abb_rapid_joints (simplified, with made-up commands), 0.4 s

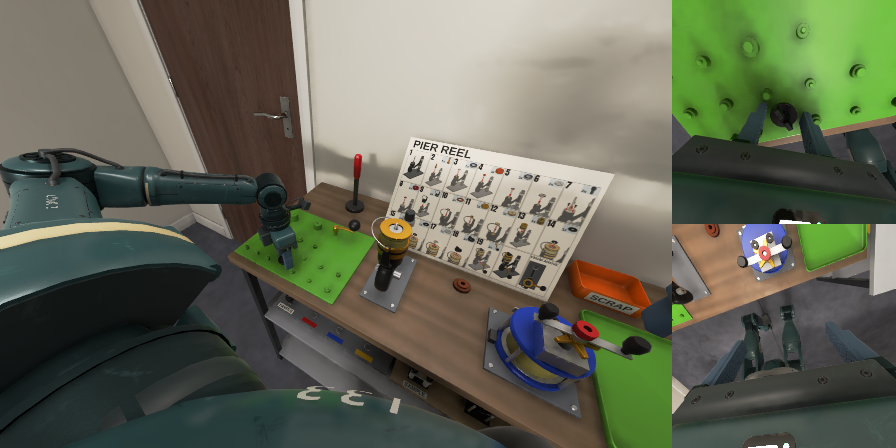R joints 131 45 -94 119 -52 98 -105, 317 -154 317, 0 0 -100, 0 -100 0, 110. L joints 79 86 -98 115 81 -73 8, 348 412 14, 0 0 -100, -36 -93 0, 47. Torso joints 334. Base. Head 37 40. Camera 97 51 483, 61 46 -64, 60 -80 0
T_ROB_R: MoveAbsJ [131.2,45.4,-94.3,118.9,-52.5,97.8,-104.9], v10, fine, tool0;
T_ROB_R: g_MoveTo 110.0;
T_ROB_L: MoveAbsJ [79.1,86.4,-97.8,114.6,81.4,-73.0,8.1], v10, fine, tool0;
T_ROB_L: g_MoveTo 46.6;
Set_torso [333.9];
Set_base [0.0,0.0,0.0];
Set_head [37.0,40.1];

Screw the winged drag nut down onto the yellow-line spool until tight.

T_ROB_L: g_MoveTo 8.4;
Set_base [-0.1,0.2,0.0];
Set_head [36.9,40.1];
